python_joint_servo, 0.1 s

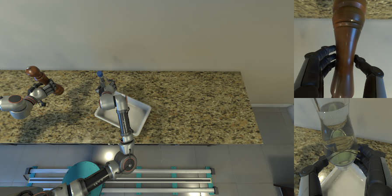R joints 41 54 -16 91 -112 64 -99, 702 -402 219, 76 27 -59, 34 -94 0, 57, tips 0 -39 145, 23 33 147, 0 35 147, -23 34 147. L joints 119 3 -121 94 -139 61 -159, 703 -36 246, 92 -13 -36, 14 99 0, 38, tips 0 33 145, 23 -25 147, 0 -22 146, -23 -20 146. Torso joints 749. Base. Camera 267 -669 1020, 40 -1 -92, 0 -100 1
right.servo_j([0.718, 0.948, -0.280, 1.580, -1.947, 1.122, -1.720])
right.gripper.move(0.057)
right.move_thumb(0.000, -0.039, 0.145)
right.move_index(0.023, 0.033, 0.147)
right.move_middle(0.000, 0.035, 0.147)
right.move_ring(-0.023, 0.034, 0.147)
left.servo_j([2.082, 0.052, -2.108, 1.649, -2.425, 1.064, -2.779])
left.gripper.move(0.038)
left.move_thumb(0.000, 0.033, 0.145)
left.move_index(0.023, -0.025, 0.147)
left.move_middle(0.000, -0.022, 0.146)
left.move_ring(-0.023, -0.020, 0.146)
torso.move(0.749)
base.move(0.000, 0.000, 0.000)

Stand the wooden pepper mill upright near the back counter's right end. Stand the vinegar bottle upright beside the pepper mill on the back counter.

right.servo_j([0.714, 0.954, -0.275, 1.586, -1.941, 1.121, -1.719])
right.gripper.move(0.042)
right.move_thumb(0.000, -0.007, 0.135)
right.move_index(0.023, 0.015, 0.143)
right.move_middle(0.000, 0.015, 0.143)
right.move_ring(-0.023, 0.015, 0.143)
left.servo_j([2.086, 0.050, -2.106, 1.652, -2.422, 1.069, -2.779])
left.gripper.move(0.023)
left.move_thumb(0.000, 0.001, 0.133)
left.move_index(0.023, -0.007, 0.141)
left.move_middle(0.000, -0.004, 0.140)
left.move_ring(-0.023, -0.005, 0.141)
base.move(0.000, -0.031, 0.000)
